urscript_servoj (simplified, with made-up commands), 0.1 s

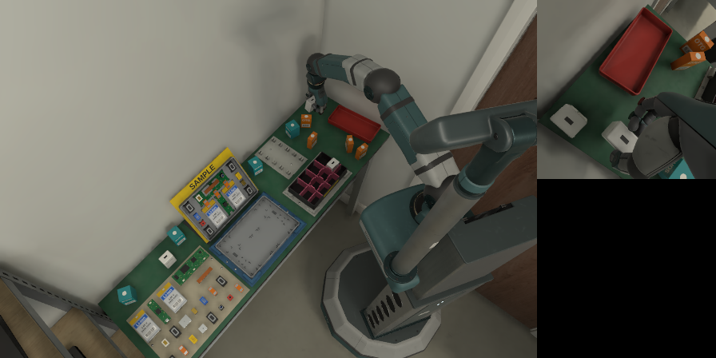R joints -11 63 62 55 166, 716 119 882, 54 25 -80, -73 -34 -60, 21, tips 16 32 122, 23 66 96, 5 71 102. Torso joints 689. Base. Camera -253 566 2134, 47 -12 -87, -32 -95 -5
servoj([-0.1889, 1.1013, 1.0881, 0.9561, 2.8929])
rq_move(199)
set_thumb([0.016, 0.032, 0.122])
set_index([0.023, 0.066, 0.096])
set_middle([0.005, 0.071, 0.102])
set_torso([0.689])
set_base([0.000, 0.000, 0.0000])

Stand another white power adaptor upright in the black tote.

servoj([-0.1903, 0.9732, 1.2235, 0.9495, 2.7022])
rq_move(238)
set_thumb([0.014, 0.038, 0.120])
set_middle([0.005, 0.070, 0.102])
set_base([0.000, 0.000, 0.0004])
